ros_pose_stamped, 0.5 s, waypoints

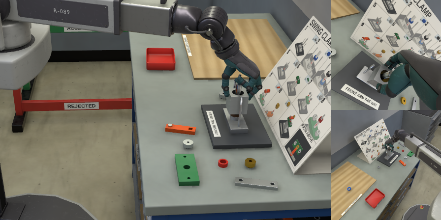R 718 -77 971, -10 -2 -99, 98 16 -10, 44, tips 15 16 122, 24 75 123, 6 75 123, -8 28 66, -17 31 57. Camera 589 -1377 1661, -5 86 -50, 100 7 3
pose: {position: {x: 0.7184, y: -0.0773, z: 0.9713}, orientation: {x: -0.646, y: -0.762, z: 0.041, w: 0.031}}
gripper: {position: 0.0444}
thumb: {thumb_x: 0.0154, thumb_y: 0.0157, thumb_z: 0.1222}
index: {index_x: 0.0235, index_y: 0.0750, index_z: 0.1232}
middle: {middle_x: 0.0059, middle_y: 0.0752, middle_z: 0.1229}
ring: {ring_x: -0.0080, ring_y: 0.0285, ring_z: 0.0655}
little: {little_x: -0.0168, little_y: 0.0312, little_z: 0.0567}

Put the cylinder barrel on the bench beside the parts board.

pose: {position: {x: 0.7186, y: -0.0777, z: 1.0505}, orientation: {x: -0.645, y: -0.762, z: 0.040, w: 0.034}}
gripper: {position: 0.0298}
thumb: {thumb_x: 0.0183, thumb_y: 0.0472, thumb_z: 0.1131}
index: {index_x: 0.0216, index_y: 0.0572, index_z: 0.1201}
middle: {middle_x: 0.0054, middle_y: 0.0584, middle_z: 0.1178}
ring: {ring_x: -0.0081, ring_y: 0.0284, ring_z: 0.0628}
little: {little_x: -0.0165, little_y: 0.0308, little_z: 0.0578}
